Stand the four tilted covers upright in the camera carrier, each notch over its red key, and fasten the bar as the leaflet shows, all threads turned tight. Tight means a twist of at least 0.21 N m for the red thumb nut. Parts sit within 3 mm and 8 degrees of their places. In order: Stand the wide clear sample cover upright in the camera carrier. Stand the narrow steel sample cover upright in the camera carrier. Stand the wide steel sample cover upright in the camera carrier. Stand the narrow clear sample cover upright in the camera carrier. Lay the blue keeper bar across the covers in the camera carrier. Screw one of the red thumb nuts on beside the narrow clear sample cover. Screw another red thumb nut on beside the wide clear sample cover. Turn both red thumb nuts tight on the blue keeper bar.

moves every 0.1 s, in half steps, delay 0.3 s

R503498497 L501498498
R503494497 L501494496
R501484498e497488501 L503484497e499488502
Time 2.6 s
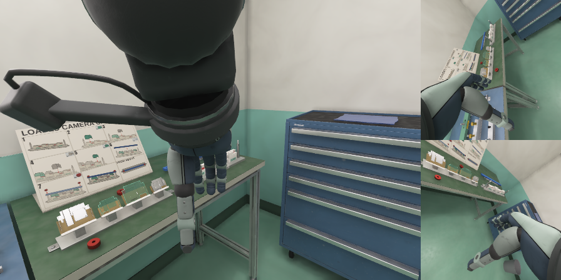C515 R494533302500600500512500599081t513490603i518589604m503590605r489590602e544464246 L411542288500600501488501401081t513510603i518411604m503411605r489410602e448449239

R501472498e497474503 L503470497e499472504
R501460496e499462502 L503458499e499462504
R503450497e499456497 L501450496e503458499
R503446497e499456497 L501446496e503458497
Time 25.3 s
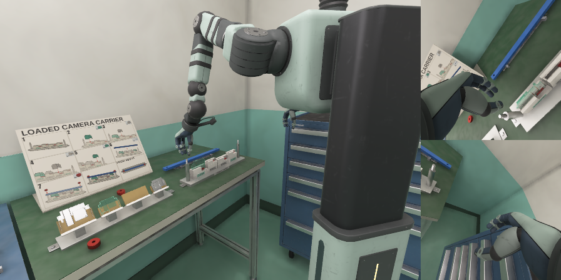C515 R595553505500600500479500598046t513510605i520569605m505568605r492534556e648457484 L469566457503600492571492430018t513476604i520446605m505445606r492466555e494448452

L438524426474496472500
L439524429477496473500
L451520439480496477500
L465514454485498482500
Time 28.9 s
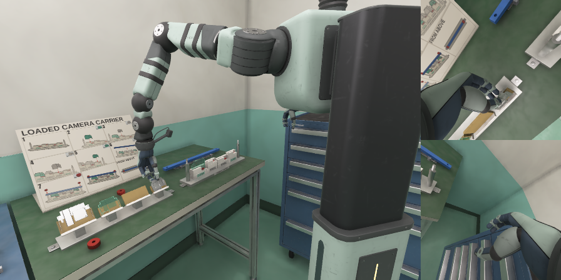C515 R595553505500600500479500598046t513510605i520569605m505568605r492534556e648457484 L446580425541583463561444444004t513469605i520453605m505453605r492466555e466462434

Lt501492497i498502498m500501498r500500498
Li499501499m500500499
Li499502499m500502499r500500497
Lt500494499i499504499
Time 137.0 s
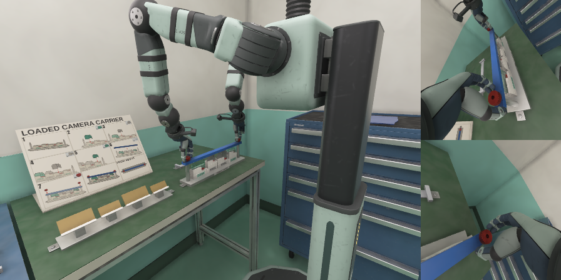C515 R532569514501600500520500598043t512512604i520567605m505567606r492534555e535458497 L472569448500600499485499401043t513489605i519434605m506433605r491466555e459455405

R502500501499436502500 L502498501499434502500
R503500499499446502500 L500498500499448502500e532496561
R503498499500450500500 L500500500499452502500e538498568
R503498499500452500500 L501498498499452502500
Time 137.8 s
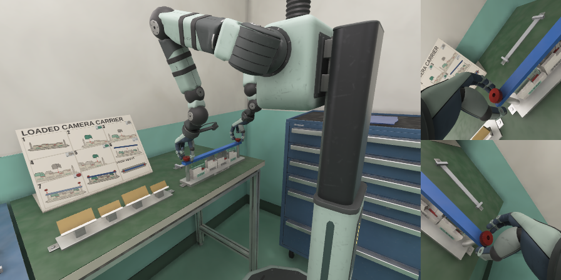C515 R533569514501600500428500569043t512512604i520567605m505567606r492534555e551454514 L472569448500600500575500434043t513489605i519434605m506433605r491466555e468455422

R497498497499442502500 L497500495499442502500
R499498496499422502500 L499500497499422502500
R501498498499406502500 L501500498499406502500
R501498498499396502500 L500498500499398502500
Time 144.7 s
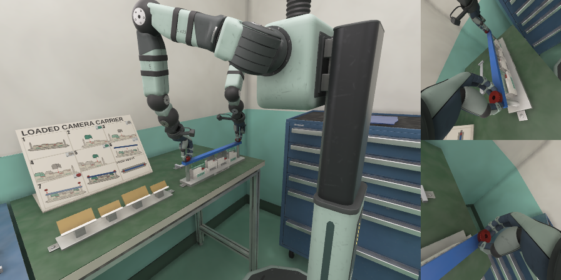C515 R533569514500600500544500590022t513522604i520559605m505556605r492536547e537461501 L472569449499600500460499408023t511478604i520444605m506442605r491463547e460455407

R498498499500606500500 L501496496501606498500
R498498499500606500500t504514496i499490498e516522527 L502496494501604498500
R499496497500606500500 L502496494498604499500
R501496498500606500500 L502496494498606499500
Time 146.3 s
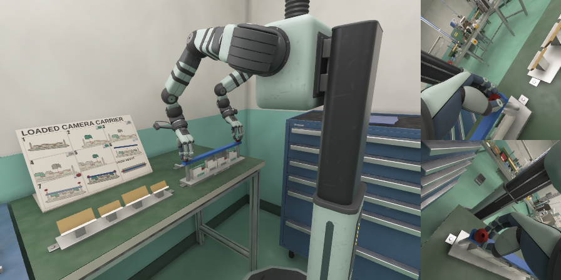C515 R531569514500600500554500416016t509526603i520558605m505550603r492536547e561477527 L471569448499600499443500582016t519475604i519449604m506444605r491463547e493466447

Rt501499500i500501500m500501500 Lt499501500i500499501m500499500
Rt501499500i500501500m500502500 Li500499500m500499500
Rt501496500i500504500m500505500 Lt498504500i500496500m500496500
Rt504490501i500507500m501512501r500499503 Lt495509500i500489500m500493500r500502503
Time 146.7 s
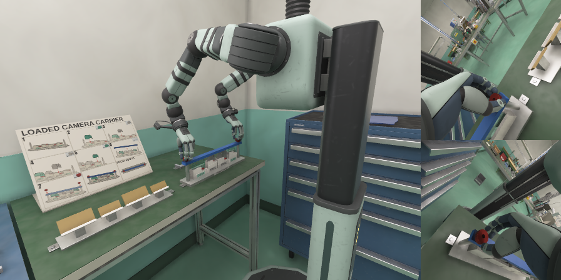C515 R532568514500600500553500415019t507524603i520559605m504552603r492536547e561477527 L471569448499600499443500582020t520477604i520447604m506442605r491463547e493466448

Rt506487501i500508500m501516502r500499504 Lt493512500i500485500m500492500r500501504
Rt506489501i500505500r500500505 Lt492510500i500490501r500501504
Rt503496500i500501500m500504501r500499505 Lt496504500i500496501r500501505
R499500496m500499500r500499504 Lt499500500
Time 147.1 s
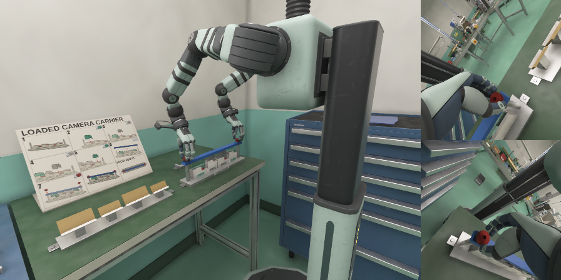C515 R533569514500600500553500415032t509517604i520564605m505560604r492535548e561477527 L472569449500600500443500582032t518483604i520440605m506437605r491465548e493466448

R499500496502492501500t499502500r500499503 L501498496500492500500i500501500r500501504
R501500496502474501500 L501498496500474500500t500498500
R501498496500454500500 L501500498500454500500t500499500
R499498496500434500500 L499500497502434501500
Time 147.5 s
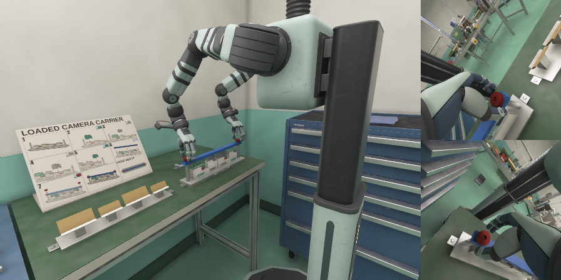C515 R533569514500600500554500416044t513511604i520567605m505567605r492534554e561477527 L472569449500600500442500582044t512489604i520433606m506433605r491466554e493466447

R499498496500420500500 L499500496502420501500
R501498496500414500500 L501500496499414502500
R503498497502414501500 L503498497499416502500
R505498497502416501500 L504498499502416501500
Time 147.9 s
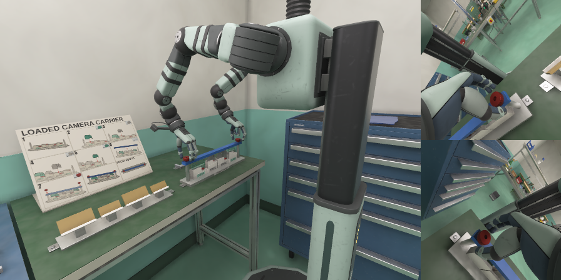C515 R532569514500600500583500444042t512512604i520567605m505567605r492534555e552474521 L472569449499600500415500553042t513488605i520433605m506433605r491466555e482464441

R504498499500422500500 L506498500502422501500
R503500499500436500500 L503498499500436500500
R503500499500456500500 L503498499500456500500
R502500501500478500500 L502498501500478500500
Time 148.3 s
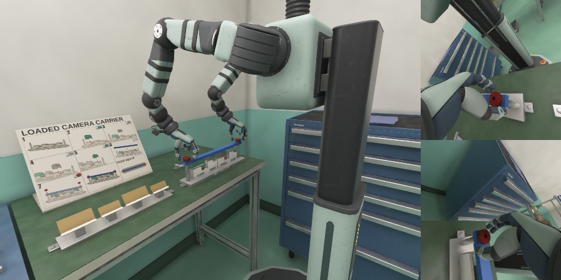C515 R532569514500600500600500505042t512512604i520567605m505567605r492534555e541468509 L472569449500600500400500491042t513488605i520433605m506433605r491466555e469461427

hold
hold
hold
hold
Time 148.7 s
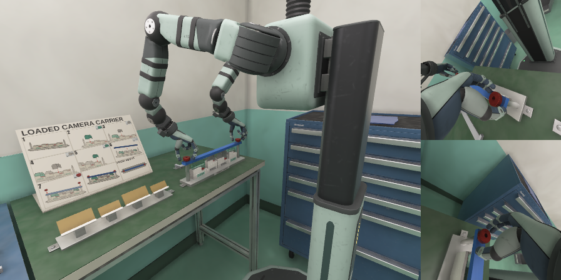C515 R532569514501600500595499532042t512512604i520567605m505567605r492534555e538465504 L472569448500600500407500464042t513488605i520433605m506433605r491466555e465459420

R506500500t500501500i500499500m500499500 L504500501t500499500i500501500m500501500
R508502503t500504500i500495500m500496500 L503500503t500495500i500505500m500505500
R505502504t500508500i500492500m500492500 Lt500492500i500508500m500508500
Rt500510500i500490500m500490500 Lt500490500i500510500m500510500
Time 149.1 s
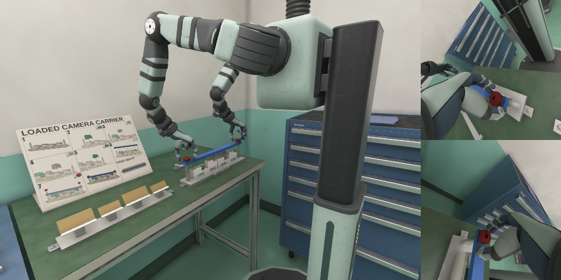C515 R532569514500600500595500532042t512512604i520567605m505567605r492534555e538465504 L472569449500600500407500464042t513488605i520433605m506433605r491466555e465459420

Rt500511500i500489500m500489500 Lt500489500i500511500m500511500
Rt500504500i500494500m500495500 Lt500496500i500506500m500505500
Rt501505499i500497499m500498499 Lt500495499i499503499m499503499
R503500499t502518494i499492497m500493496r500500498 Lt502482494i498508497m499508496r500500498
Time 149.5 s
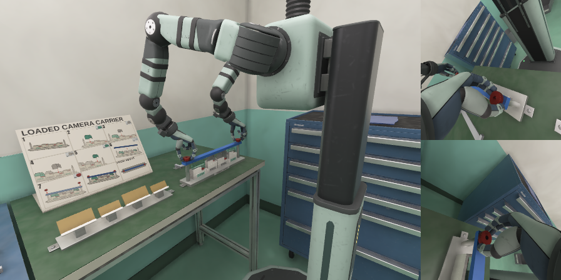C515 R533569515500600500595500532026t512519605i520558606m505558605r492534555e538465505 L472569449500600500407500464026t513481605i520442606m506442605r491466555e465459420

Rt503529489i498486495m499487494 L502500501t503470489i498513495m499513494
R504500499t503532487i498484495m499486494r500500498 Lt504468486i498515494m499514493r500500497
Ri497483494m499484494r500500498 Lt504468486i498517494m499516493
Rt503531487m500485494r500500498 Lt504468487r500500498
Ri497483494r500500498 Lr500500498
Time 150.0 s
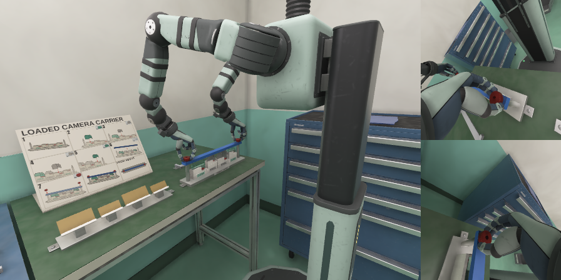C515 R533570515500600500595500532022t513521604i520556605m505556605r492534554e538465505 L472569449500600500407500464023t512479604i520445605m505444605r491466554e465459420

R504500499r500500498 Lr500500498
hold
Rr500500498 Lr500499498
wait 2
R504500501500550500500t502531487r500501498 L503498503500548500500r500499498
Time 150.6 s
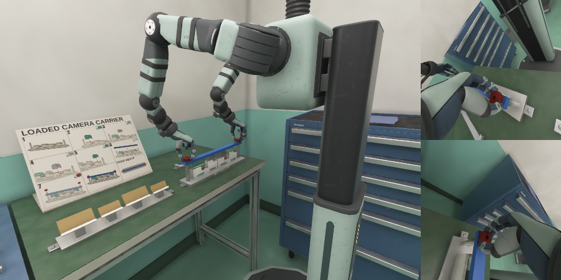C515 R533570515500600500595500532021t513521604i520556605m504555605r492534550e538465505 L472569449500600500406500465021t512479604i521445605m504445605r491466550e465459420

R505500504499598502500 L503498505500598500500
R507500504499616502500 L504498506500616500500
R508500503500618500500t509531487m500484493r500501499 L505496504500616500500
R507498498500618500500t515531487i497487495 L506496500500616500500t493470487i497520493r500499499
R505496497499610502500t519530488 L505496497501610498500t488471487m502512494
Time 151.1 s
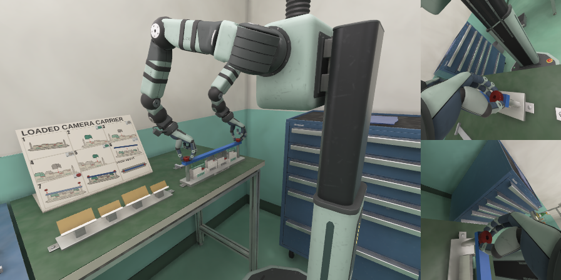C515 R533570515500600501600500497020t507522604i521554605m505556605r492535548e541469510 L472569450500600500400500500020t518478604i521444605m503446605r491465548e470462428

R503496499499568502500t522529488i497490496 L503496497501570498500t485473488m502510495
R501496498500526500500t525528489 L501494498500526500500t481474488
Rt527528489i498493497m498482492 Lt478475489i498518494m501507496
Rt519528489 Lt478476490i498517495m501506496
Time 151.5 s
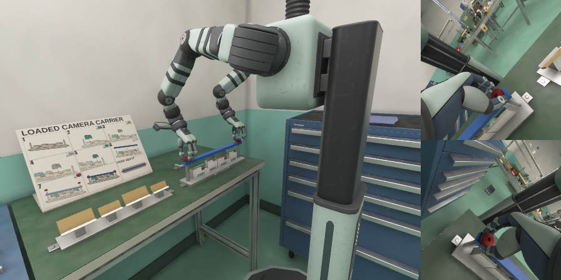C515 R534570516500600500563500422017t497524602i521550604m506557605r492536547e559476526 L473570450500600500434500575017t528475603i520442606m503450604r491464547e489466446

Rt501514494i499496498m499486494 Lt485482494i498513496m501504497
R490496499t494491504i500499500m500498499 L496494494t495494499i499505499m500502499
R486496497t492484506i500500501m501504501 L492494493t501500500i501500500m500500499
Rt492484506i500501500m501505501 Lt500501500i501500500m500499500
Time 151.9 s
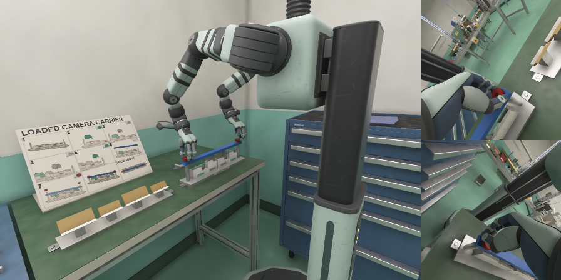C515 R535570515501600500553499415000t523542597i519547603m505555604r492536547e562477528 L473569451500600500442500582017t529475603i520442606m504450605r491463546e493467448

Rt492484506i500501500 L492494493i501500500
Rt492484505m500503501 Lt499501500i500499500m500499500
Rt491481505i500503500m500504500 L495500496t500503500i500497500m500498500
R488502498t489472505i500509501m500506500r500499502 Lt495507500i499495499m501492499r500501502
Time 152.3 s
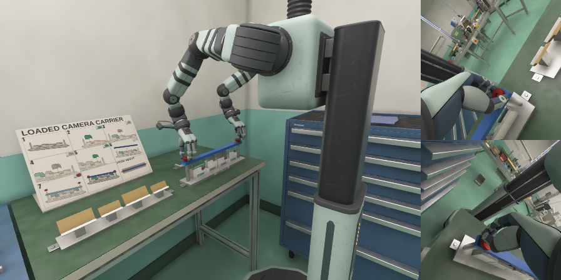C515 R535569515501600500552499415001t522540598i519549604m506558605r492536547e562477527 L473569450500600500443500582020t530477603i520440606m504448605r491463546e493467448

Rt486464504i501514501m499508499r500498505 Lt490509501i499493499m501487499r500501504
Rt484459503i501513501r500498507 Lt489509501i500494499m502485498r500501504
Rt484468499m499503500r500499505 Lt490505501i500497500m501492500r500501505
Rt498498500m500499500r500500504 Lt493503500m500498500r500501504
